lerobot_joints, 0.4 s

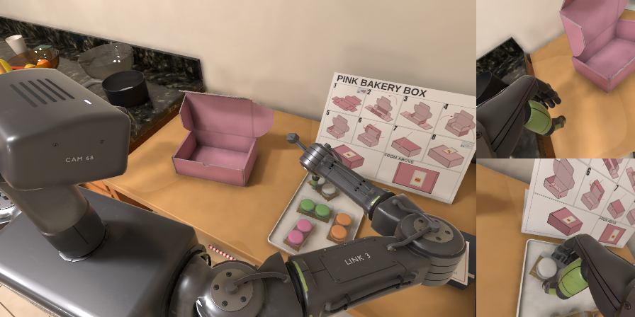R joints 86 55 -97 105 48 -71 95, 551 -272 30, 8 13 -99, 85 -53 -1, 45, tips 16 15 124, 21 75 125, 4 74 125, -12 73 121, -27 72 109. L joints 88 89 -79 117 90 -60 25, 427 344 144, -3 -19 -98, -99 16 -1, 23, tips 15 -27 124, 21 -66 125, 4 -66 125, -13 -67 121, -28 -69 109. Torso joints 389. Base. Camera -79 -308 714, 64 33 -69, 40 -92 -7
{"right_j1.pos": 86.3, "right_j2.pos": 54.6, "right_j3.pos": -97.3, "right_j4.pos": 104.6, "right_j5.pos": 47.7, "right_j6.pos": -70.9, "right_j7.pos": 95.1, "right_grip.pos": 47, "right_thumb_x.pos": 15.7, "right_thumb_y.pos": 14.8, "right_thumb_z.pos": 124.3, "right_index_x.pos": 21.3, "right_index_y.pos": 75.2, "right_index_z.pos": 125.3, "right_middle_x.pos": 4.2, "right_middle_y.pos": 74.4, "right_middle_z.pos": 125.4, "right_ring_x.pos": -12.1, "right_ring_y.pos": 73.3, "right_ring_z.pos": 121.4, "right_little_x.pos": -27.2, "right_little_y.pos": 71.7, "right_little_z.pos": 109.3, "left_j1.pos": 88.0, "left_j2.pos": 88.7, "left_j3.pos": -78.8, "left_j4.pos": 117.5, "left_j5.pos": 90.1, "left_j6.pos": -59.5, "left_j7.pos": 24.7, "left_grip.pos": 24, "left_thumb_x.pos": 14.8, "left_thumb_y.pos": -27.5, "left_thumb_z.pos": 124.3, "left_index_x.pos": 21.1, "left_index_y.pos": -65.6, "left_index_z.pos": 125.0, "left_middle_x.pos": 3.9, "left_middle_y.pos": -66.2, "left_middle_z.pos": 125.5, "left_ring_x.pos": -12.6, "left_ring_y.pos": -67.0, "left_ring_z.pos": 121.3, "left_little_x.pos": -27.6, "left_little_y.pos": -68.9, "left_little_z.pos": 109.3, "t1.pos": 388.5, "forward.pos": 0.0, "left.pos": 0.0, "turn_left.pos": 0.0}

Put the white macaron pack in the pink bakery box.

{"right_j1.pos": 88.6, "right_j2.pos": 54.7, "right_j3.pos": -95.8, "right_j4.pos": 106.3, "right_j5.pos": 50.1, "right_j6.pos": -73.8, "right_j7.pos": 93.8, "right_grip.pos": 31, "right_thumb_x.pos": 15.4, "right_thumb_y.pos": 25.5, "right_thumb_z.pos": 122.7, "right_index_x.pos": 21.2, "right_index_y.pos": 71.0, "right_index_z.pos": 124.5, "right_middle_x.pos": 4.3, "right_middle_y.pos": 71.2, "right_middle_z.pos": 125.3, "right_ring_x.pos": -11.9, "right_ring_y.pos": 71.3, "right_ring_z.pos": 120.9, "right_little_x.pos": -27.3, "right_little_y.pos": 71.6, "right_little_z.pos": 109.3, "left_j1.pos": 88.0, "left_j2.pos": 88.8, "left_j3.pos": -78.9, "left_j4.pos": 117.5, "left_j5.pos": 90.2, "left_j6.pos": -59.5, "left_j7.pos": 24.6, "left_grip.pos": 25, "left_thumb_x.pos": 14.9, "left_thumb_y.pos": -27.2, "left_thumb_z.pos": 124.4, "left_index_x.pos": 21.1, "left_index_y.pos": -65.8, "left_index_z.pos": 125.0, "left_middle_x.pos": 3.9, "left_middle_y.pos": -66.6, "left_middle_z.pos": 125.6, "left_ring_x.pos": -12.6, "left_ring_y.pos": -66.9, "left_ring_z.pos": 121.3, "left_little_x.pos": -27.7, "left_little_y.pos": -69.3, "left_little_z.pos": 109.3, "t1.pos": 388.5, "forward.pos": -0.1, "left.pos": 0.1, "turn_left.pos": 0.0}
